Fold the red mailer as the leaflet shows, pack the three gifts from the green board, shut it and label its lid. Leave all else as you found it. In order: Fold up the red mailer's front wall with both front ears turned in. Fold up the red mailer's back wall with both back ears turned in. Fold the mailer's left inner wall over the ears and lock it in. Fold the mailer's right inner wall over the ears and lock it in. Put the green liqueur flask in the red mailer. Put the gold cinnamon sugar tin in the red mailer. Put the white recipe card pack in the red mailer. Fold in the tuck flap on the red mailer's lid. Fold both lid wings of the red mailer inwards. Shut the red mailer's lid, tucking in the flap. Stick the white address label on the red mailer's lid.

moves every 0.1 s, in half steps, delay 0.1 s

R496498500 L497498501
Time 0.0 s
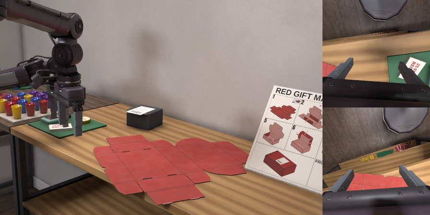C516 R436596523500600500444500583110e408504459 L407618606500600500444500583110e320587610

B500498500
B501493501
B501487502
B502480503
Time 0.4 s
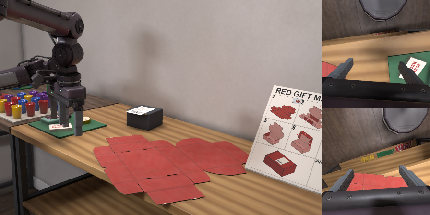C516 R437596522500600500443500582110e409504458 L408617605500600500443500582110e321587609

B503473504
B504467505
B504463505
B504458506
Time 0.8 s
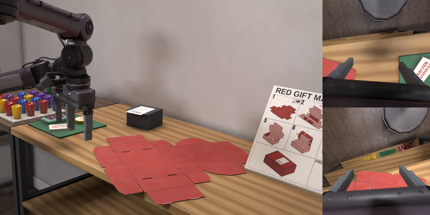C516 R446596514500600500442500582110e417504451 L416618596500600500442500582110e327587600

B505454506
B505451507
R498498499 B505448507
B506445508
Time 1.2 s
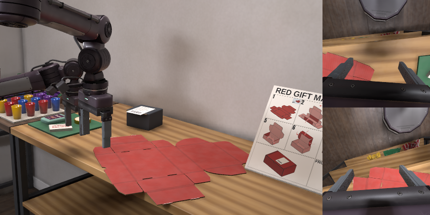C516 R460596500500600500441500581110e432504438 L428617583500600500441500580110e340587585

B506444508
B506444508
B506444508
B506446508
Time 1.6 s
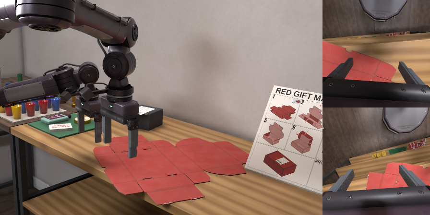C516 R478596485500600500439500579110e451504422 L444618566500600500439500579110e355587567

B505448507
B505451507
B505454507
B504458506
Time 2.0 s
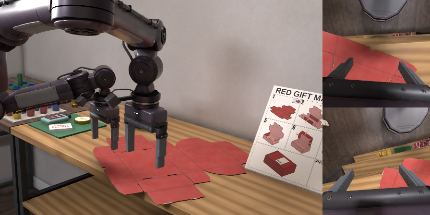C516 R493596473500600500437500578110e469504408 L457618554500600500437500578110e370587550

B504462505
B504468505
B503474504
B502480503
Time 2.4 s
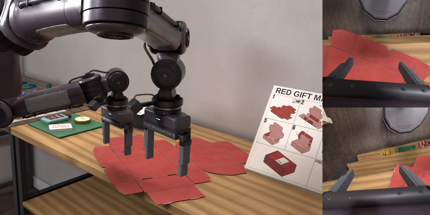C516 R506596462500600500436500577110e483504397 L469618542500600500436500577110e381587538

B501486502
B501493501
hold
hold
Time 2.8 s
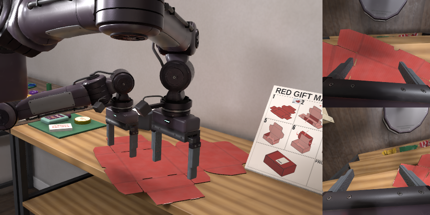C516 R510596459500600500435500576110e488504393 L472617539500600500435500576110e385587534

hold
hold
hold
hold
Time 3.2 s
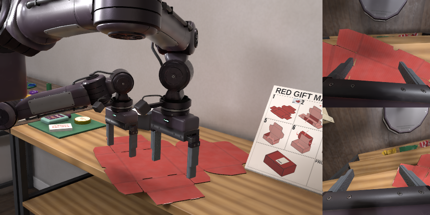C516 R510596460500600500435500576110e488504393 L472618539500600500435500576110e385587534

L501498503501502498500
L509496509506508494500
L521490516513518489500
L538478523521530482500
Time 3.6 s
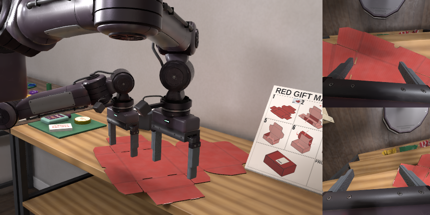C516 R510596460500600500435500576110e488504393 L474617540503600503439499579110e385587534

L558464527529540477500
L572452526537550474500
L582442524543562471500
L589432517549570472500
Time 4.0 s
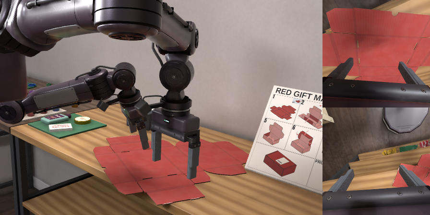C516 R510596460500600500435500576110e488504393 L488609546524594523468486594110e388584543

L590424506556578473500
L586424492561586476500
L578430479565592481500
L566442467568596487500
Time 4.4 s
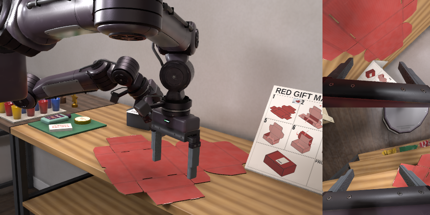C516 R510596460500600500435500576110e488504393 L508593546559573534519447582110e393577558

L548460462572598494500
L525482463574598502500e513428573
L501506473574596511500e509420571
L478530490569594519500e503414565
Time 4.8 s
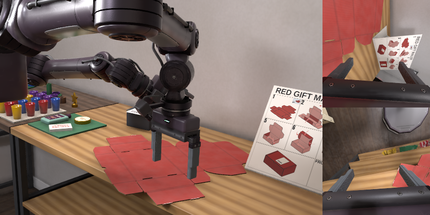C516 R510596460500600500435500576110e488504393 L518587538580558517556418512110e397562574

L456548515565588526500e496410562
L433556543560582533500e490406556
L414558567553574540500e482410549
L399552586546564545500e481412540
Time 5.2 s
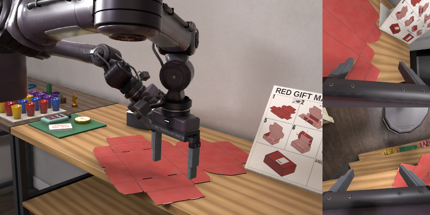C516 R510596460500600500435500576110e488504393 L507598544570571497555444438110e396543588

L386542600537556545500e475414534
L379528605527546547500e471422528
L376514603521538545500e471430520
L379500593514530542500e473436517
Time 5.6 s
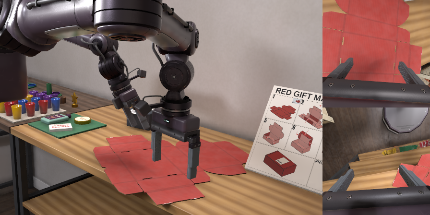C516 R510596460500600500435500576110e488504393 L482606566540592496536480409110e389524597

L385490581507524538500e472444510
L396484569501518535500e476452507
L410482553500512530500e483458502
L425482541499508522500e483468502
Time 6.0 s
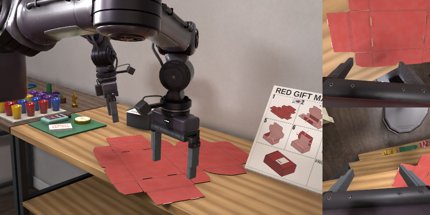C516 R510596460500600500435500576110e488505393 L461604581516599496525492403110e381512600

L441484529498504517500e488480500
L460486519498502512500
L476492510
hold
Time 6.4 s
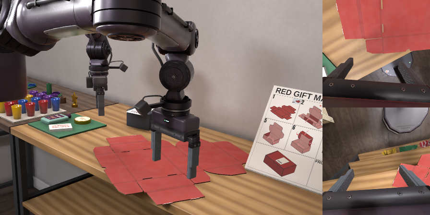C516 R510596460500600500435500576110e488504393 L448601589502600494522494403110e377506600

hold
hold
hold
hold
R495500497502498501500
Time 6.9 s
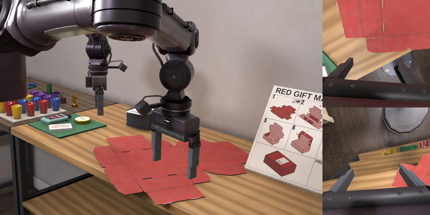C516 R510596460500600500435500576110e488504393 L447601589502600494522494403110e377506600

R495500497504496502500
R495502497504494502500e498498499
R494504499504492502500e500496500
R491504500506490501500e494500494
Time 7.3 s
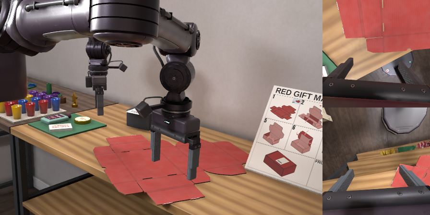C516 R509597460498600502433498574110e487506392 L447601589502600494522494403110e377506600

R490506501508488502500e494508494
R488506505508486502500e495516493
R485508508509484505500e496518491
R483510511511480504500e493524492
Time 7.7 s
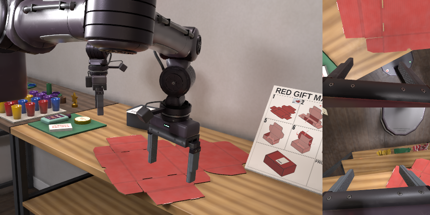C516 R508598460496600506428493569110e486510390 L447601589502600494522494403110e377506600

R480512516511478504500e498526492
R474512522514474503500e499534497
R470512529516472504500
R471510537519468503500e499538502 Le504500500
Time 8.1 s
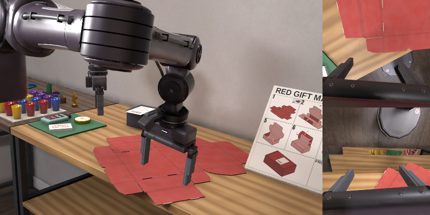C516 R504602465491598515417484553110e485516388 L447601589502600494522494403110e377506600

R465512543519464503500e503548506
R462508557521458500500e508556514
R458508561521458500500e512556520
R457504566522456498500e515550526
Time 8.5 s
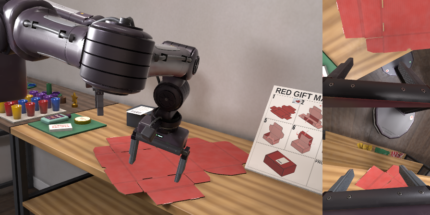C516 R499604473484596524408477530110e485524389 L447601589502600494522494403110e377506600

R456500567523452496500e520544534
R454496568523450495500e524536540
R451494569523448492500e525534546
R449492568522444489500e529528552
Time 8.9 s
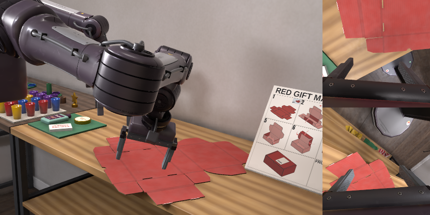C516 R489605490475591534403478487110e489533396 L447601589502600494522494403110e377506600

R450490566520442488500e533520557
R453488561519442485500e534510559
R452488554519442485500e533500561
R455488546517442482500e531494560
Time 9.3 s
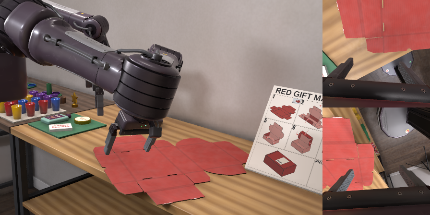C516 R478603505467588535418492444110e496537407 L447601589502600494522494403110e377506600

R461490538515442481500e530486562
R465492531513442480500e527480563
R473494524511444479500e525472559
R479496518508446477500e523466558
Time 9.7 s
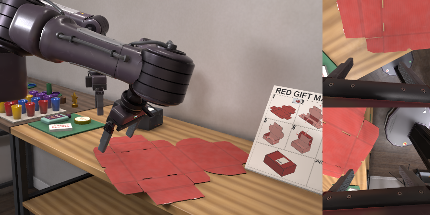C516 R470601514465589530451510414110e502534420 L447601589502600494522494403110e377506600

R487498511506448476500e519460556
R493500505505450478500e515456552
R500500500504454477500e511458547
R508500498501456478500e508456548
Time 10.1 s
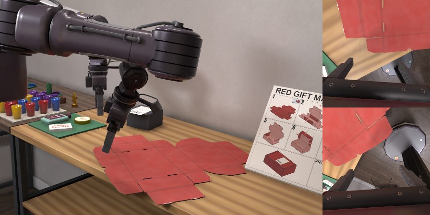C516 R467601517470593522487519403110e506525432 L447601589502600494522494403110e377506600

R513500493498460478500e507454542
R518500492497464480500e504456534
R521500491497468480500e501460528
R521498491496472482500e499460527 Le508496498
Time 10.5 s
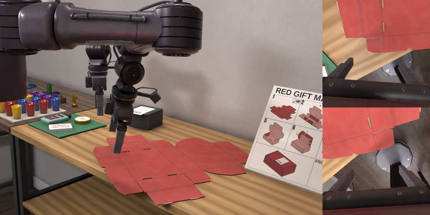C516 R470602516481597513525518405110e507515440 L447601589502600494522494403110e377506600

R522498489495476484500e498462524
R524496490496478486500e497464519 L499498497500502500500
R519498490497482489500e496474516 L496502498
R515496492499486490500e496480511
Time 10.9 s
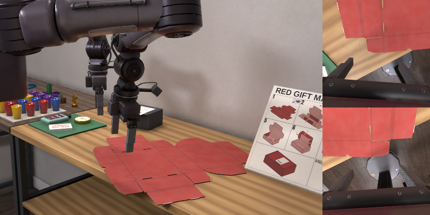C516 R475601514491599507545511412110e507507445 L447601589502600494521494402110e377505600

R512496495498490492500e497484514
R507498495498494495500e498488508
R504498497e498498508
R499498497e499504506
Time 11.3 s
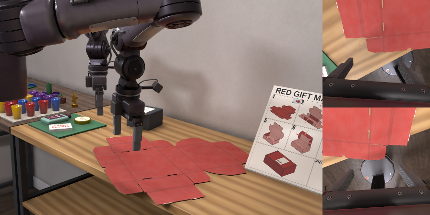C516 R478601513496600505553506415110e506503446 L447601589501600494521494402110e377505600

R499498497500500500500e499502506
hold
hold
hold
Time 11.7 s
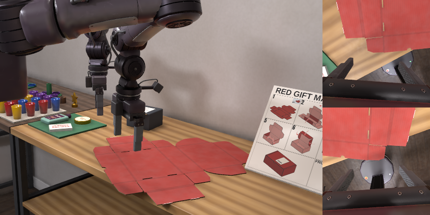C516 R479601513497600505553506416110e506503446 L447601589501600494521494402110e377505600

hold
R496498498
hold
R496498498
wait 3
R499506497e500508504 L499506497e506510497
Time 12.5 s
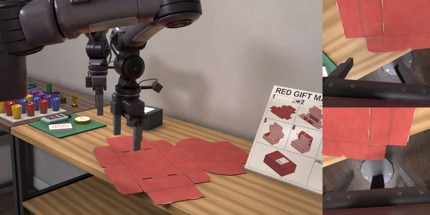C516 R478601513497600505553506416110e506503446 L447601589501600494521494402110e377505600

R499520497e500522504 L499520497e506524497
R498536499e500538504 L498536499e507540499
R498546499e502544505 L498546499e507546499
R498542499e500540504 L498542499e507540499
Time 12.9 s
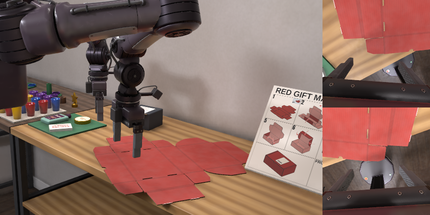C516 R478607513497600505553506416110e506507446 L447607589501600494521494402110e377510600

R498538499e500538504 L498538499e505540498
R499536497e499540502 L496536498e505540498
R499534497e500540500 L496534498e505540498
R499522497e500532500 L499522497e504534497
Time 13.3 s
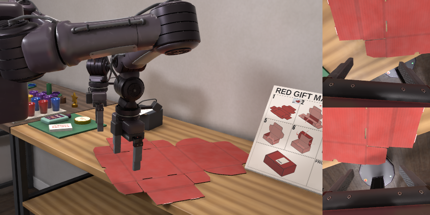C516 R478616513497600505553506416110e506516447 L447616589501600494521494402110e377519600

R498508499
hold
L498498499
hold
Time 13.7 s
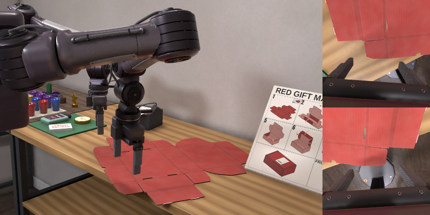C516 R478618513497600505553506416110e506520446 L447618589501600494521494402110e377523600

hold
R498536499500500500476 L498534499500500500476
R496570498502500501473 L496570498500500500473
R497578496505500503500 L496582500
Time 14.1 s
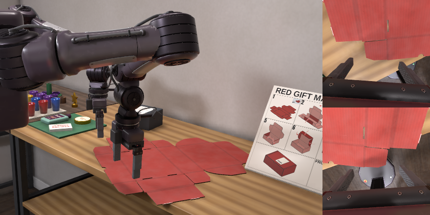C516 R478623513497600505553506416110e506522447 L447623589501600494521494402110e378524600

R500570496509500505500 L496572503
R499550493 L497550501
R498530495 L496530498
R498514499 L496514498
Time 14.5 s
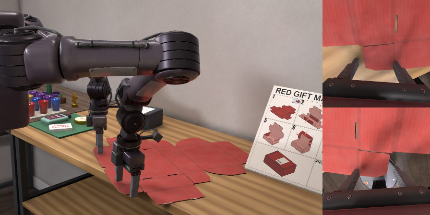C516 R478637512494599509553511416083e507530446 L447637589501600494521494402083e380532600

hold
hold
hold
hold
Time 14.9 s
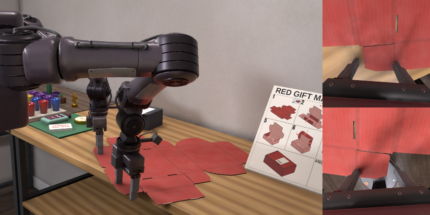C516 R478638512494599509553511416083e507532447 L447637589501600496521495402083e381532600

hold
hold
R499498502
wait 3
R493498512 L500506487
R490496522 L504502477
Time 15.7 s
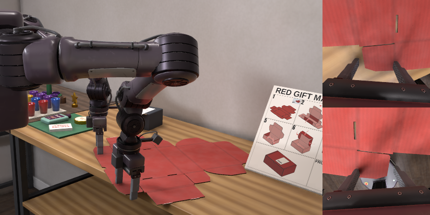C516 R478638513494599509553511416083e507532447 L447637589501600496521496402083e381532600

R490496522e497496526 L506502472
R492496514e497496521 L506502472
R493496508505502496500e499498511 L504500475497500494500
R495494509510502490500 L504500477496500486500
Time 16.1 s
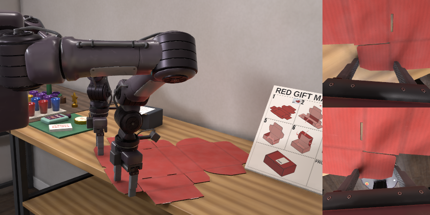C516 R477638516495600508553509416084e507531452 L448637587501600497522497403085e382533600

R494494511518502480500 L504498480498500474500
R495494513522506471500 L505498482501498464500
R497492514523516467500 L510498482503488461500
R502492517523528470500 L513496484502474462500e443512508
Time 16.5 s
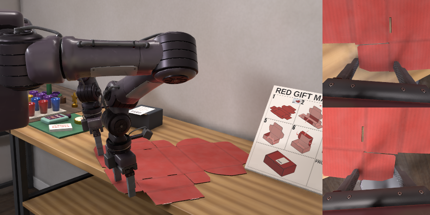C516 R477637516514597518550509414084e507531452 L448637587521598502525497403085e372534602

R507492517522540485500 L517492489493460471500
R510488515521546500500 L521488491477456483500
R508484511526532519500e508500439 L516486491461470492500
R501482507535510533500e512496370 L509484487447490496500
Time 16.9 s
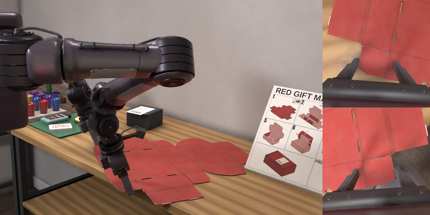C516 R480636517528593523524516404085e506534456 L451635588535593505550485415085e362536603

R497478505536488542500 L502482483443512505500
R494472503531472547491 L497480480443530512490
R493464505525466538500 L497470480454538509500
R490460506520466527473 L498462483468536505473
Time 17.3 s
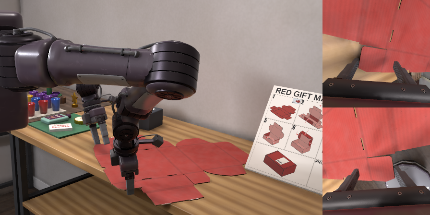C516 R479631517495590543525543413083e506534427 L450631587527590466543457421084e362536603

R486468508513476514500 L496470486481522501500
R487482507508490507476 L495482488491510500460
R488492505 L495490488496504500468
R490498501498500499478 L496494486500502500465
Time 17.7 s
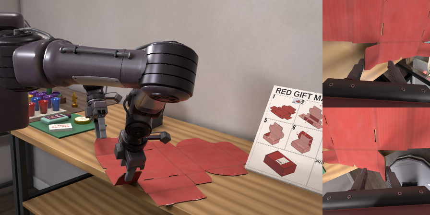C516 R477626518480585548532552421039e504533418 L450626585520586452533448421049e368534603

R494502503495500497500 L499500490506500501500
R495502504492500493483 L499504493510498503481
R497502501493504487500 L497504496514496496500
R499504497495508484492 L498504499515492490493
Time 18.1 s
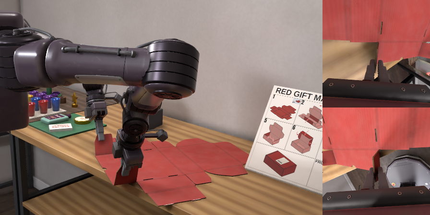C516 R476626519484588544534547418007e505532422 L450627583519588457533453419007e368534603

R499502497500506488500 L496502500511494492500
R498500499500502496500
L500502500500498500500
hold
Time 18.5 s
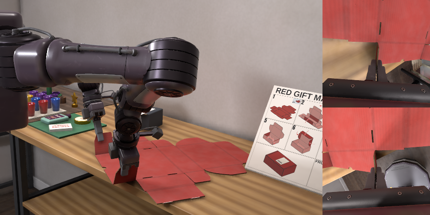C516 R476627519491590544535544417002e505532425 L449627583524590463533456416002e363534603

hold
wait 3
R499500497
hold
hold
